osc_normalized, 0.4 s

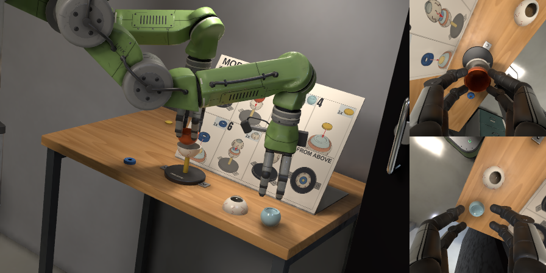R 440 -386 93, 0 0 -100, 76 65 0, 45, tips 18 -31 147, 18 31 147, -18 31 147, -18 -31 147. L 431 -108 123, 0 0 -100, -77 -64 0, 34, tips 19 25 146, 18 -26 146, -18 -25 147, -18 25 146. Base. Camera -633 -1250 667, 66 67 -33, 74 -66 14

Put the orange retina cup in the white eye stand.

[0.000, 0.000, 0.000, 0.000, 0.000, 0.000, 0.27, 0.000, 0.000, 0.000, 0.000, 0.000, 0.000, 0.000, 0.000, 0.000, 0.000, 0.000, 0.000, 0.022, -0.026, -0.119, 0.000, 0.000, 0.000, 0.70, 0.000, -0.006, -0.006, 0.000, -0.003, -0.002, 0.000, -0.002, -0.003, 0.000, -0.001, -0.002, 0.000, 0.000, 0.000]
